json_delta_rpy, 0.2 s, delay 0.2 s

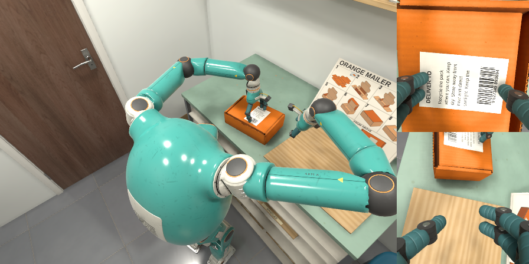R 413 -235 204, 34 36 -87, 94 -4 35, 40, tips 0 -30 145, 12 28 146, -12 28 147. L 481 -14 96, 4 -14 -99, -100 6 -5, 89, tips 0 53 145, 12 -50 147, -12 -56 146. Base. Camera -281 -439 979, 43 50 -75, 65 -75 -12

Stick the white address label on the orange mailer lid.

{"left": {"position": {"x": -1.7, "y": -14.9, "z": 2.9}, "rotation": {"roll": 2.8, "pitch": 0.0, "yaw": 0.1}, "grip": 0.66, "thumb": {"thumb_x": 0.0, "thumb_y": 3.5, "thumb_z": -0.1}, "index": {"index_x": 0.0, "index_y": -4.6, "index_z": 0.0}, "middle": {"middle_x": 0.0, "middle_y": -2.1, "middle_z": -1.1}}}
